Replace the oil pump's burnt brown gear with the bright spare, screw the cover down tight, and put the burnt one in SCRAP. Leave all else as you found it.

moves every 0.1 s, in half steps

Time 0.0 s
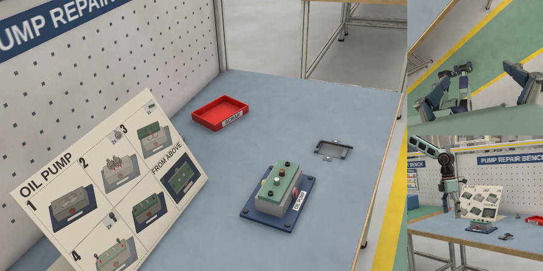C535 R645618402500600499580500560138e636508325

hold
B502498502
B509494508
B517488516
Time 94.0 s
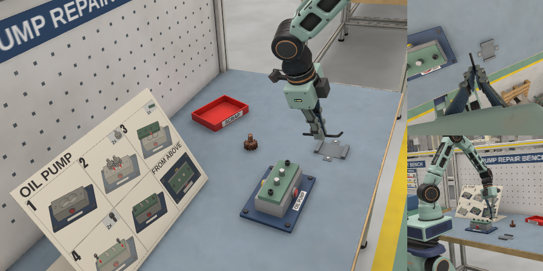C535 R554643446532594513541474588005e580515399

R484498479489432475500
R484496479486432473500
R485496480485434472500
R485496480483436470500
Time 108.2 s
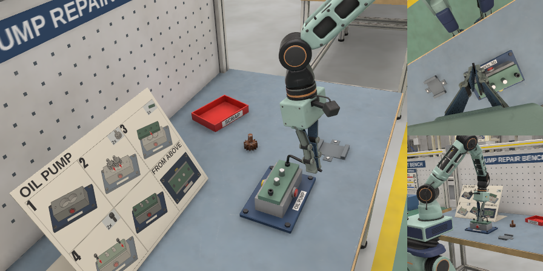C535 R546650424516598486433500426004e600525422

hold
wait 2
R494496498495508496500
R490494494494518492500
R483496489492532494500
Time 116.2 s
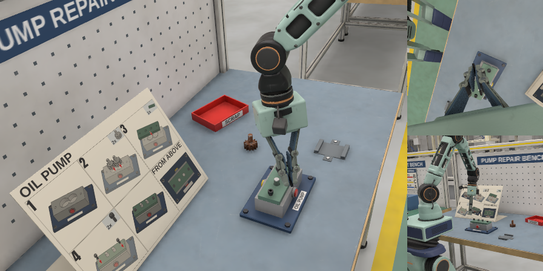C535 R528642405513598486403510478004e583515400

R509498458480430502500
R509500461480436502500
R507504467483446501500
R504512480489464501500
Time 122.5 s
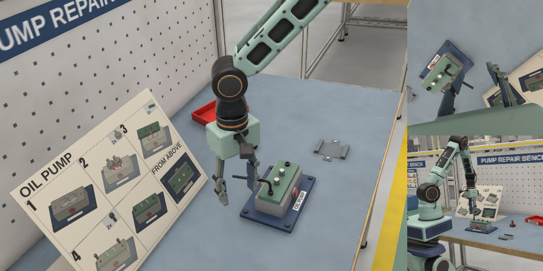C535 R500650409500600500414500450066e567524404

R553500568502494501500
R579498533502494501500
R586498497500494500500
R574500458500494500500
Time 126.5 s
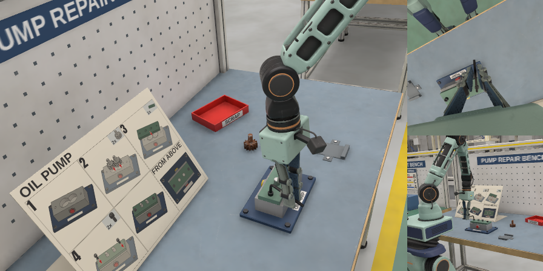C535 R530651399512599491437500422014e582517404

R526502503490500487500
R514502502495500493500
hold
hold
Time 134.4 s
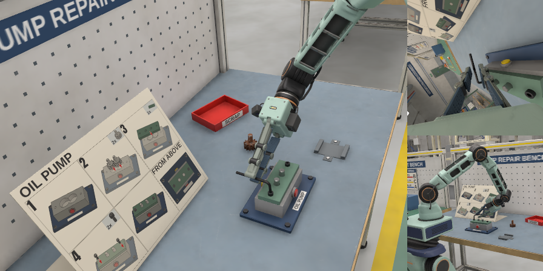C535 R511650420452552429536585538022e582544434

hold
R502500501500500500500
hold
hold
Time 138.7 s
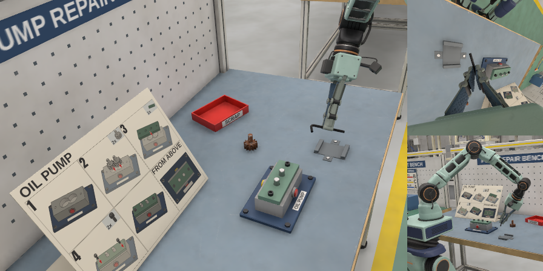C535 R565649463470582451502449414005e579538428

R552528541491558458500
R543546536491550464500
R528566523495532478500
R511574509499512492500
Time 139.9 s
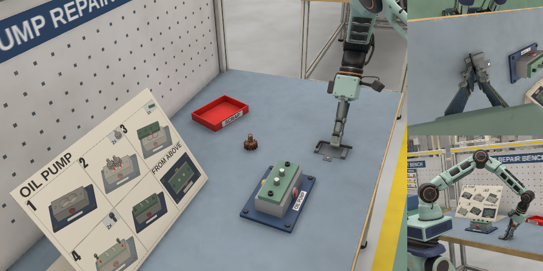C535 R574669470475586456458450424011e575552436

hold
hold
hold
hold
R502490504
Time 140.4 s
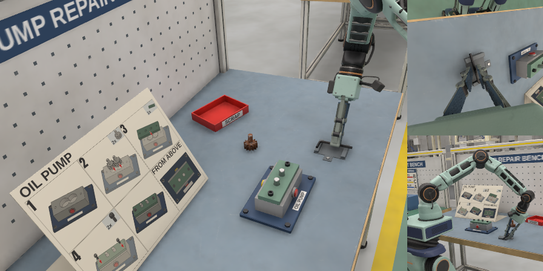C535 R574669470475586456458450424017e575552436

R505472507e496490492
R505442507
R495420503503498500500
R471416504511486496500
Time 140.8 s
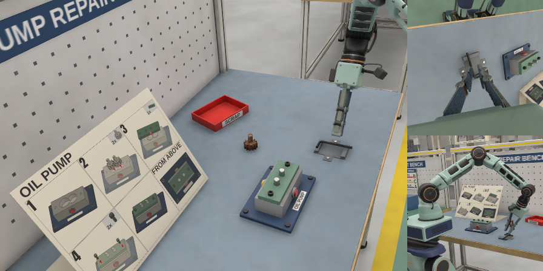C535 R575661472476587457458450424018e575546432

R441428505522472492518
R417458506529462490500
R407486508532456487500
R403502510531454485500
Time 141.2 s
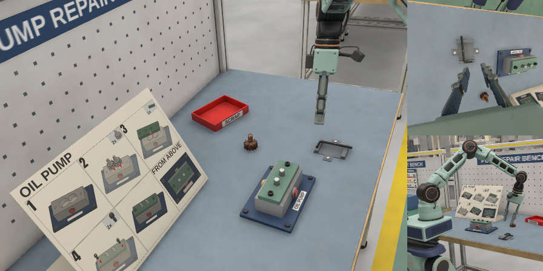C535 R559648473492595471478470407036e565536418

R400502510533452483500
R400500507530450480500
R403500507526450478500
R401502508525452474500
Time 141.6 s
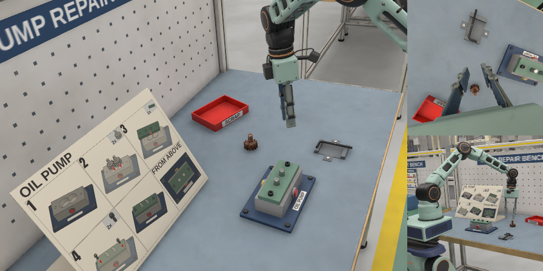C535 R538649475513599493511492401036e551539405

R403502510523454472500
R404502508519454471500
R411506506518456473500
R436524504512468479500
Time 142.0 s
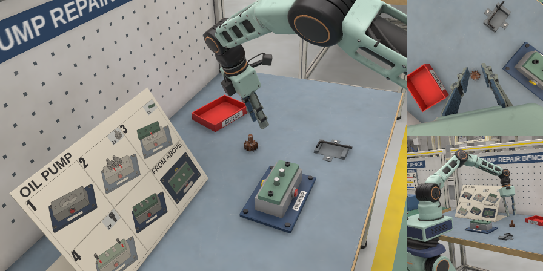C535 R519649477530594513540499408036e537551397

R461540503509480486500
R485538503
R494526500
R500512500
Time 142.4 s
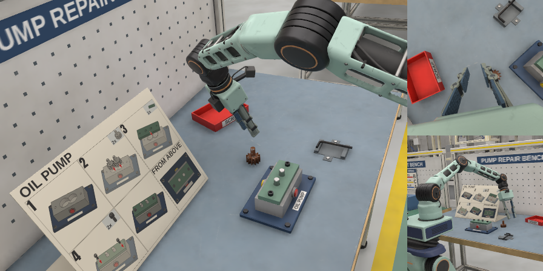C535 R512656477537590522551500414036e532559396

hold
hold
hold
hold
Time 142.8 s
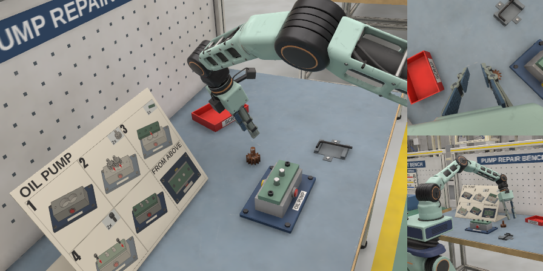C535 R512657477536591522551500414036e532559396

R499500492
R501500480
R501498464
R500498453
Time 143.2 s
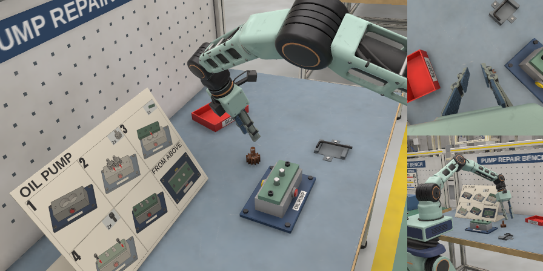C535 R512657472536591522551500414036e532556392

R498498446
R498498449
R499498460
R501500474
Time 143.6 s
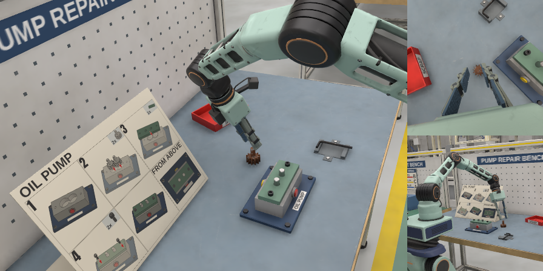C535 R512656462536591522552501414036e532552384

R500500487
hold
hold
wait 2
R500508500
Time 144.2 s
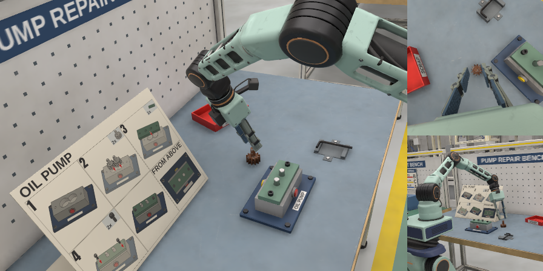C535 R512656461536591522551500414036e532551383

R500518500
R500528500498498499500
R500534500
R500530500
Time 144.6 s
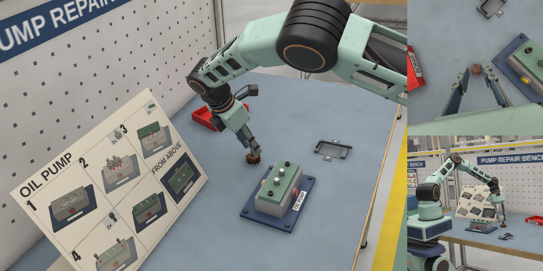C535 R512662461536591521552499415036e531554384

R500520500
R500508500
hold
hold
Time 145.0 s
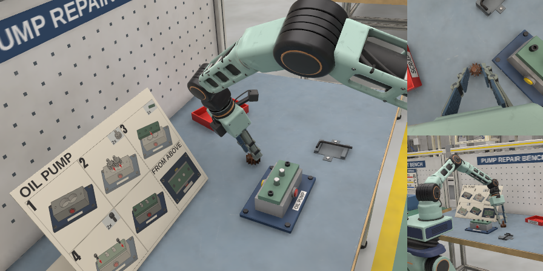C535 R512665461536591522552499415036e530556385

R500500500500500500464
hold
hold
hold
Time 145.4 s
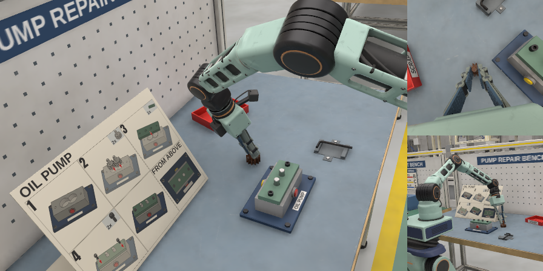C535 R512665461536591522552499415013e530556385

hold
hold
hold
hold
R500486500
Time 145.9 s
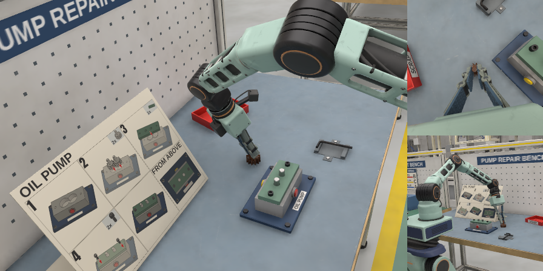C535 R512664461536591521552499415013e530556385

R500466500
R500436500
R500418503500498500500
R493414520499486502500
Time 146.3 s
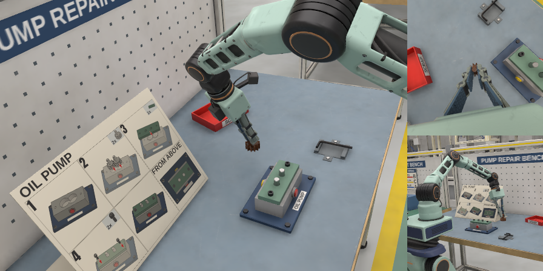C535 R512650462535591522554500416013e533549383

R487426544496472502500
R479458571492456504500
R472490592492442506500
R470504600495436506500
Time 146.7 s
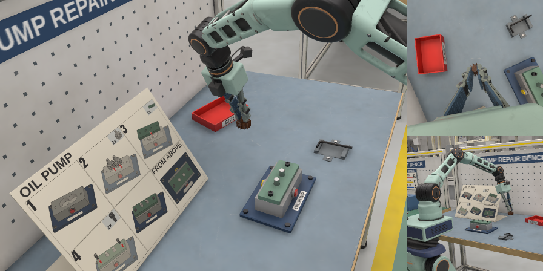C535 R508643475526593527576498435013e538545391

R469506599498436506500
R469506599499436504500
R470506600502434504500
R470506600505434504500
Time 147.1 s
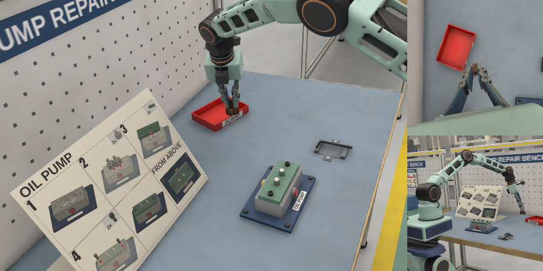C535 R500645499506594534599499484013e544549407

R469504599507434504500
R470506598512436502500
R472510592513440503500
R477528567510456503500
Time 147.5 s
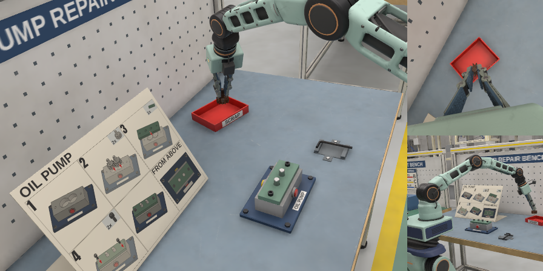C535 R495646517491592538597500524013e551557422

R486544541507474501500
R490544515504488501500
R495530503
R498516499
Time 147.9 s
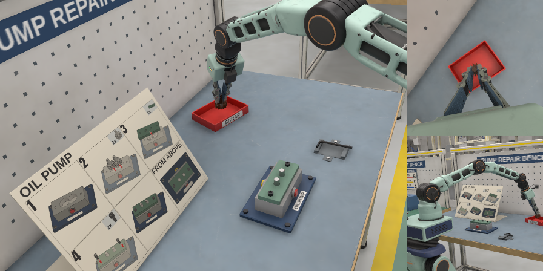C535 R493655523485591540593499536013e552565426

hold
hold
hold
R500506500
R500514500
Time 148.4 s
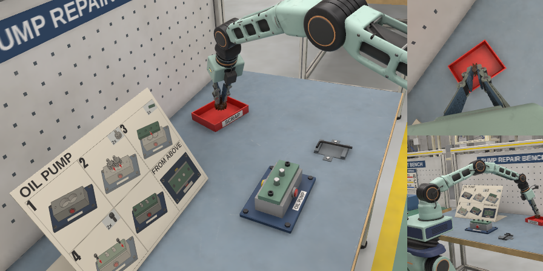C535 R493656523485591540593500536013e552565427

R500524500
R500530497
R501528498
R500520500
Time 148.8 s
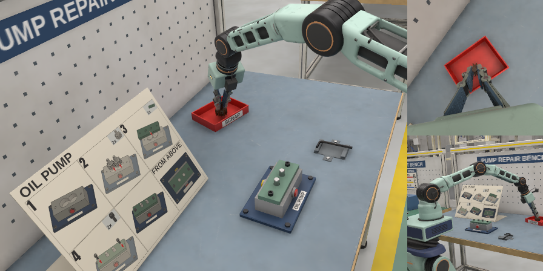C535 R493661523485591540593499536013e551568427

R500512500
R500508500
hold
R500500500
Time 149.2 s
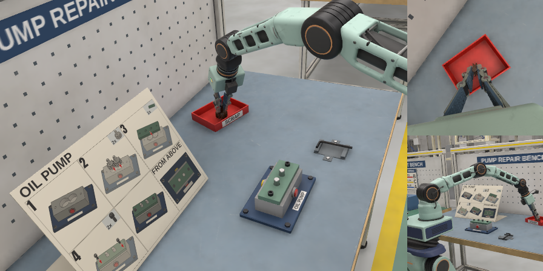C535 R493664523485591540593500536013e551569428

hold
hold
R500498500500500500519
hold
hold
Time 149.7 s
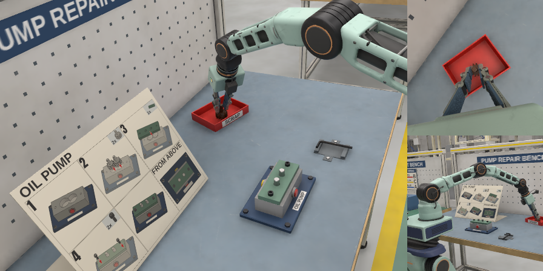C535 R493663523485591540593500536026e551570428

hold
hold
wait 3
R500490500
R501474498
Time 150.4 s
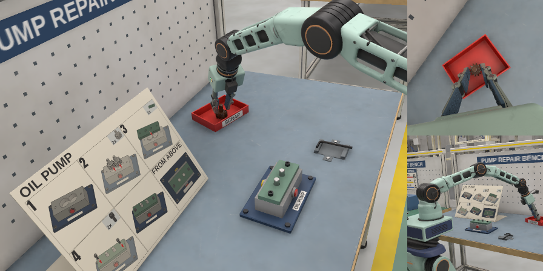C535 R493663523485591540593500536032e551569427

R503450497
R505436491500500500538
R519430474
R535436456
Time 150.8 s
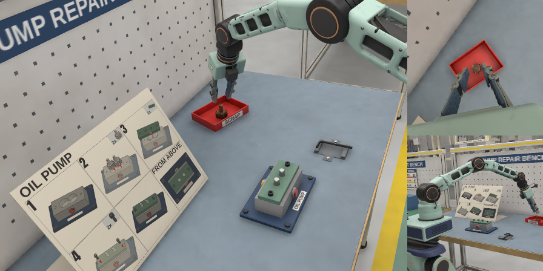C535 R495651520485590540593500536043e553558424

R543438442
R546444439
R546448439
R544454445
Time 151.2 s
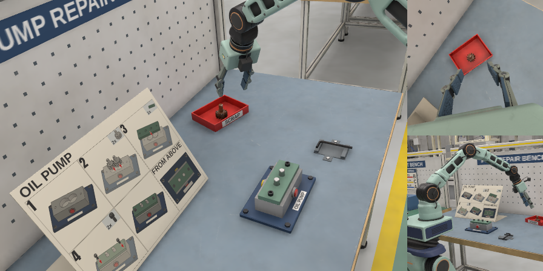C535 R504638507484590540593500536070e559537413

R535464459
R522478474
R510492488
hold
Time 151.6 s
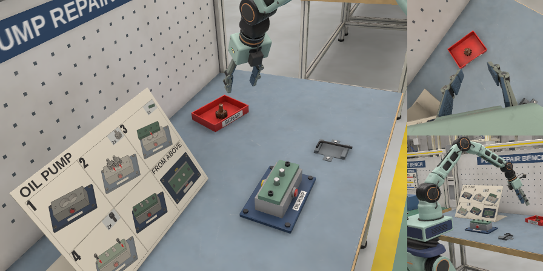C535 R510632501485590540593500536070e563529407

R500500500
hold
hold
hold
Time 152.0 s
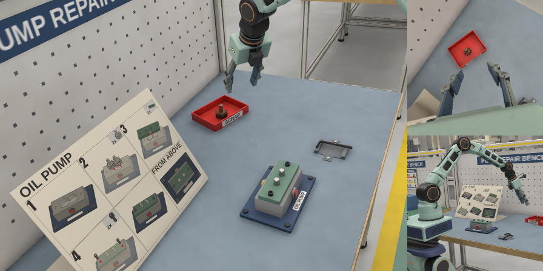C535 R510632501485591540593500536070e563529407

hold
hold
hold
hold
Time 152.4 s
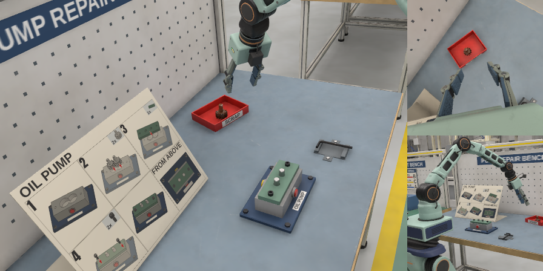C535 R510632501485591540593500536070e563529407

done
